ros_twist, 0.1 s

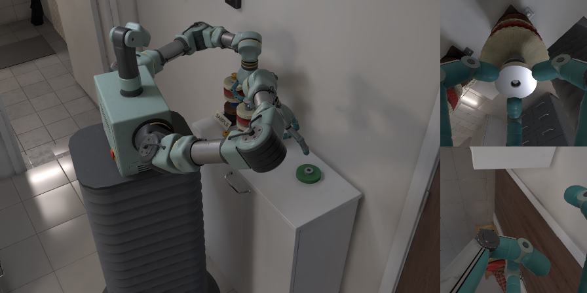R 433 -259 320, 41 -11 -91, 88 -22 42, 91, tips 0 27 100, 58 33 147, -58 33 147. L 470 126 216, 0 0 -100, -15 -99 0, 38, tips 0 29 132, 23 -12 132, -23 -12 132. Base. Camera -183 -1300 1307, 27 72 -64, 93 -37 -2

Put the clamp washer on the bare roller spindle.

right_twist: {linear: {x: 0.000, y: 0.000, z: 0.000}, angular: {x: 0.00, y: 0.00, z: 0.00}}
right_gripper: {position: 0.092}
right_thumb: {thumb_x: 0.000, thumb_y: 0.001, thumb_z: -0.009}
right_index: {index_x: 0.000, index_y: 0.000, index_z: 0.000}
right_middle: {middle_x: 0.000, middle_y: 0.000, middle_z: 0.000}
left_twist: {linear: {x: 0.000, y: 0.000, z: -0.025}, angular: {x: 0.00, y: 0.00, z: 0.00}}
left_gripper: {position: 0.023}
left_thumb: {thumb_x: 0.000, thumb_y: 0.000, thumb_z: 0.000}
left_index: {index_x: 0.000, index_y: 0.000, index_z: 0.000}
left_middle: {middle_x: 0.000, middle_y: 0.000, middle_z: 0.000}
cmd_vel: {linear: {x: 0.000, y: 0.000}, angular: {z: 0.00}}
